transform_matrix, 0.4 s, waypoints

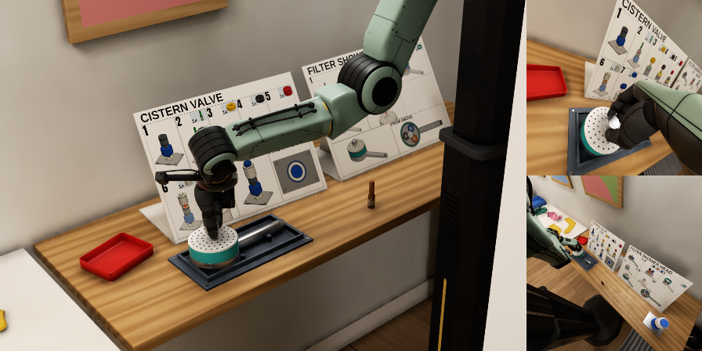R 183 492 93, 0 1 -100, 90 -43 0, 20, tips 18 37 148, 31 77 150, 8 75 148, -13 51 68. Base. Camera -1077 979 908, 80 -38 -46, -45 -89 -4
matrix: 0.432 0.902 -0.002 0.183 0.902 -0.432 0.007 0.492 0.005 -0.005 -1.000 0.093; gripper: 0.020; thumb: 0.018 0.037 0.148; index: 0.031 0.077 0.150; middle: 0.008 0.075 0.148; ring: -0.013 0.051 0.068
base: 0.000 0.000 0.000

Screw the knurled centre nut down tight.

matrix: 0.460 0.888 0.005 0.184 0.888 -0.460 0.003 0.493 0.005 0.003 -1.000 0.092; gripper: 0.006; thumb: 0.023 0.048 0.146; index: 0.030 0.073 0.149; middle: 0.008 0.074 0.148
base: 0.001 0.000 0.000
